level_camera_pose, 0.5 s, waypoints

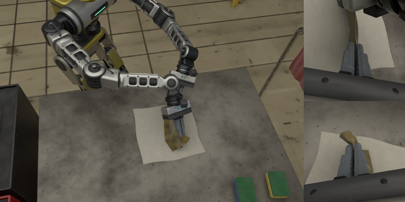R 137 1026 509, 22 66 -72, -83 -25 -49, 3. L 118 1027 661, -27 59 -76, -96 -25 14, 3. Camera 1986, 2 84 54, 100 -2 0
R534756377522566428417475451003 L530757415473559424404475514003

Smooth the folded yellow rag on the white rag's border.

R543765379536560429414493450005 L539765417485566427401493513005
